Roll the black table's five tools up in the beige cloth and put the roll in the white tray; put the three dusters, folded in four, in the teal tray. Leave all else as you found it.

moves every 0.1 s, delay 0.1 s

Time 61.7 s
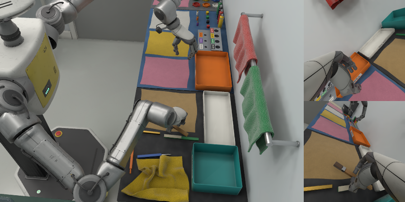C550 R526749418499600500566500575001t518539622i519564624m507548570r489545562e453723336 L541724504500600500406500535044t514480634i525419635m506419635r489418631e458663576

R503501518500517500500
R503501518500517500500
R504501517499517499500
R504501517499517499500
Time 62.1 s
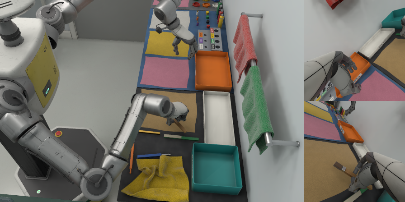C550 R529750427499600500585500553001t518539622i519564624m507548570r489545562e456728347 L541724504500600500406500535044t514480634i525419635m506419635r489418631e458663576

R504501517500517499500
R503501517500517500500
R503501517499518500500
R503501518499518499500
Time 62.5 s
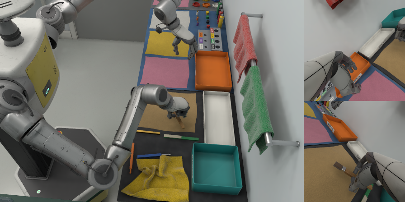C550 R531751435499600500596501529001t518539622i519564624m507548570r489545562e460731358 L541724504500600500406500535044t514480634i525419635m506419635r489418631e458663576

R504501518500517499500
R504500517500517500500
R503501517499517500500
R503503516499516500500
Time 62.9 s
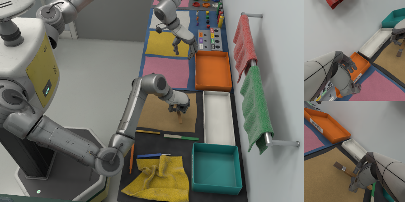C550 R533751442499600500600501504001t518539622i519564624m507548570r489545562e463733371 L541724504500600500406500535044t514480634i525419635m506419635r489418631e458663576

R503504515500514499500
R502506511500509499500
R500509507499505500500
R499512505
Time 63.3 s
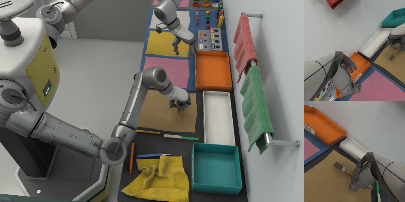C550 R534754447499600500599501489001t518539622i519564624m507548570r489545562e464734379 L541724504500600500406500535044t514480634i525419635m506419635r489418631e458663576

R499512503e499501502
R500510502
R500508500
R499506499
